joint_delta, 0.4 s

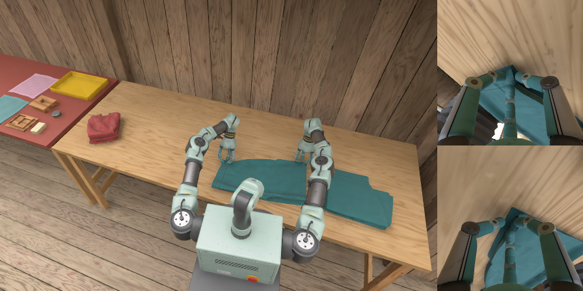R joints 94 17 -109 31 -106 111 -21, 650 -260 27, -13 3 -99, -99 5 13, 19, tips 0 -19 146, 15 9 146, -14 8 145. L joints 96 11 -114 46 -104 123 -21, 571 156 29, -37 6 -93, 91 -15 -38, 19, tips 0 19 146, 15 -8 146, -15 -8 145. Torso joints 244. Base. Camera -390 -35 1226, 66 16 -74, 20 -98 -3

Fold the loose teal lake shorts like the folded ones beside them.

R505528520572487426581510t500496500i504502500m495504501 L501517532532492438554509t500504501i505498501m495497501 B500500500
